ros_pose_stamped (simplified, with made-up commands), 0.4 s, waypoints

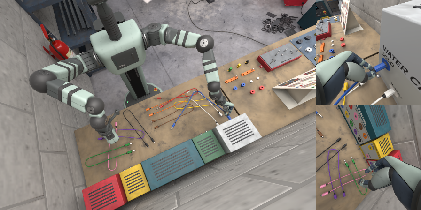R 493 -223 320, -40 -21 -89, 90 8 -42, 12, tips 13 22 105, 13 56 105, 5 37 62, -8 34 56. L 635 449 143, 59 -18 -78, -2 -98 20, 0, tips 13 -31 104, 13 -46 106, 5 -37 61, -8 -34 54. Base. Camera 732 -5 1092, -35 8 -93, 41 91 -8
right_pose: {position: {x: 0.4927, y: -0.2225, z: 0.3202}, orientation: {x: -0.644, y: -0.729, z: 0.216, w: 0.083}}
right_gripper: {position: 0.0118}
right_thumb: {thumb_x: 0.0126, thumb_y: 0.0222, thumb_z: 0.1048}
right_index: {index_x: 0.0128, index_y: 0.0562, index_z: 0.1053}
right_middle: {middle_x: 0.0054, middle_y: 0.0369, middle_z: 0.0624}
right_ring: {ring_x: -0.0084, ring_y: 0.0339, ring_z: 0.0556}
left_pose: {position: {x: 0.6355, y: 0.4492, z: 0.1427}, orientation: {x: 0.944, y: 0.023, z: 0.312, w: 0.101}}
left_gripper: {position: 0.0000}
left_thumb: {thumb_x: 0.0128, thumb_y: -0.0308, thumb_z: 0.1041}
left_index: {index_x: 0.0134, index_y: -0.0465, index_z: 0.1060}
left_middle: {middle_x: 0.0054, middle_y: -0.0366, middle_z: 0.0612}
left_ring: {ring_x: -0.0083, ring_y: -0.0340, ring_z: 0.0545}
base: {forward: 0.0000, left: 0.0000, turn_left: 0.000}

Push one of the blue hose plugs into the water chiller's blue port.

right_pose: {position: {x: 0.4919, y: -0.2220, z: 0.3206}, orientation: {x: -0.644, y: -0.729, z: 0.216, w: 0.083}}
right_gripper: {position: 0.0116}
right_thumb: {thumb_x: 0.0125, thumb_y: 0.0223, thumb_z: 0.1048}
right_index: {index_x: 0.0126, index_y: 0.0562, index_z: 0.1055}
right_middle: {middle_x: 0.0045, middle_y: 0.0368, middle_z: 0.0625}
right_ring: {ring_x: -0.0084, ring_y: 0.0331, ring_z: 0.0557}
left_pose: {position: {x: 0.6468, y: 0.4415, z: 0.1474}, orientation: {x: 0.944, y: 0.022, z: 0.313, w: 0.101}}
left_thumb: {thumb_x: 0.0155, thumb_y: -0.0523, thumb_z: 0.0946}
left_index: {index_x: 0.0184, index_y: -0.0217, index_z: 0.0939}
left_middle: {middle_x: 0.0054, middle_y: -0.0367, middle_z: 0.0569}
left_ring: {ring_x: -0.0083, ring_y: -0.0340, ring_z: 0.0512}
base: {forward: -0.0001, left: 0.0000, turn_left: 0.001}
